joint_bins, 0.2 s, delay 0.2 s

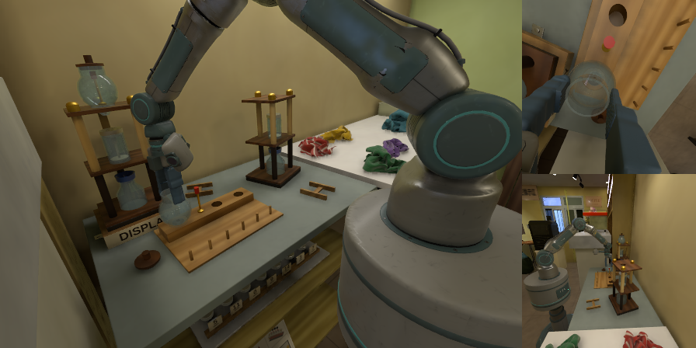R joints -50 44 89 2 51 -71, 409 464 130, -6 -4 -100, -87 -49 7, 60. Torso joints 197. Base. Camera -227 411 453, 87 -27 -41, -32 -95 -6

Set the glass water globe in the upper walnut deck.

128 127 128 128 130 128 133 128 128 128 128
